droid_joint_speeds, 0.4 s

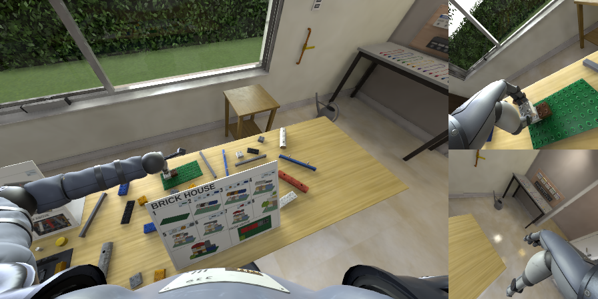R joints -7 125 -9 68 111 -55 29, 477 -698 486, 0 0 -100, 69 -72 0, 96, tips 15 -12 123, 21 106 124, 4 106 125, -13 107 122, -28 104 102. L joints 49 52 -81 107 21 -77 97, 510 275 69, 0 0 -100, -86 -51 0, 25, tips 15 -26 124, 23 -67 126, 6 -66 125, -10 -42 56, -22 -41 51. Torso joints 772. Base. Head 0 52. Camera 126 0 697, 62 0 -78, 0 -100 0

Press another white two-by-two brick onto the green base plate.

[0.00, 0.00, 0.00, 0.00, 0.00, 0.00, 0.00, 0.00, 0.000, 0.000, 0.000, 0.000, 0.000, 0.000, 0.000, 0.000, 0.000, 0.000, 0.000, 0.000, 0.000, 0.000, 0.000, 0.06, -0.32, -0.03, -0.19, -0.04, -0.03, -0.09, 0.90, -0.002, 0.003, 0.000, 0.000, -0.003, 0.003, 0.000, 0.000, 0.000, 0.000, 0.000, 0.000, 0.000, 0.000, 0.000, 0.000, 0.000, 0.000, 0.000, 0.00, 0.00]
